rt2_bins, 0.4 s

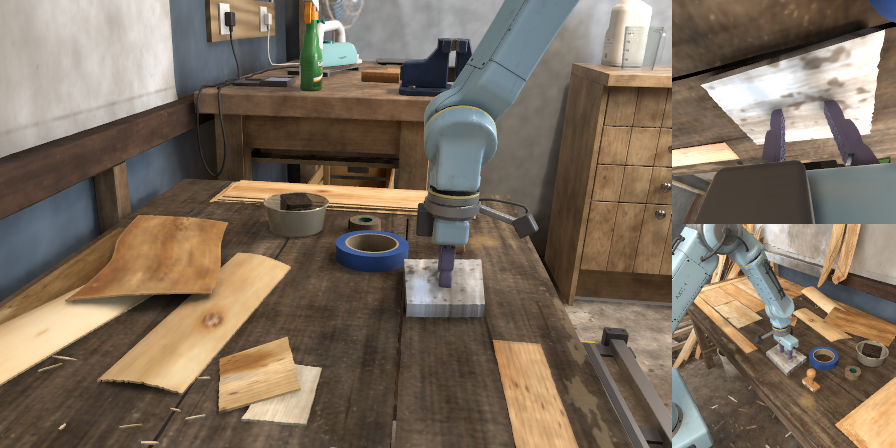R 542 39 30, 1 0 -100, 0 -100 0, 40. Camera 594 764 350, 12 -94 -33, -99 -14 1

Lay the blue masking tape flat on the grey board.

0 147 117 161 128 128 128 109
